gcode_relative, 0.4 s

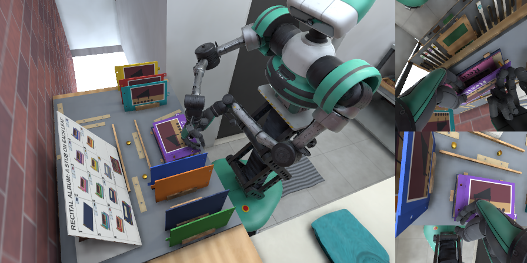R 425 23 80, -56 33 -76, 65 -40 -65, 10, tips 15 34 124, 23 60 125, 6 59 125, -10 40 66, -22 39 59. L 433 -100 63, 100 -2 -1, 1 11 99, 3, tips 14 -36 124, 24 -54 126, 4 -55 125, -10 -43 56, -22 -42 51. Base. Camera 763 568 868, -34 -58 -74, -91 39 11

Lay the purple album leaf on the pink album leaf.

T1 G91 G1 X0.1 Y0.1 Z0.5 A0.0 B0.0 C0.0 S10.1
T2 G91 G1 X-10.3 Y-22.0 Z-11.4 A3.7 B20.4 C0.0 S13.2
T2 M100 (thumb) 0.0 2.0 0.0
T2 M100 (index) -0.1 -6.5 -0.3
T2 M100 (middle) 0.9 -8.0 0.0
T2 M100 (ring) 0.1 2.0 5.6
T2 M100 (little) 0.2 1.7 5.0
